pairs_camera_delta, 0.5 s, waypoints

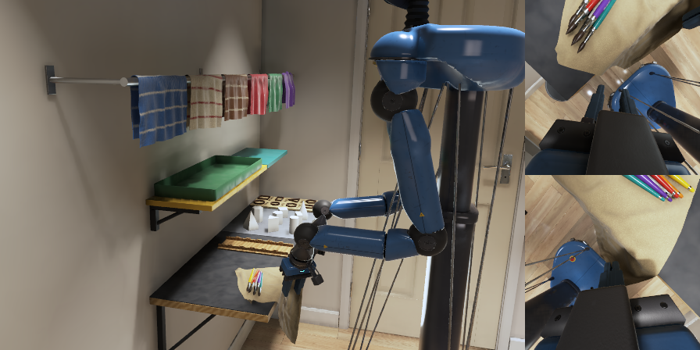R 145 336 1648, -31 95 -3, -64 -18 75, 2. L 89 354 1442, -16 82 55, 93 -7 37, 30. Base. Camera 1468, 2 -98 -22

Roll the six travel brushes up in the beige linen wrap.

R: position x=+0 y=+0 z=+0 grip=-1 | L: position x=-44 y=-18 z=-9 rotation rx=+2.5 ry=-9.4 rz=-0.8 | base forward=+0 left=+0 turn_left=+0.0
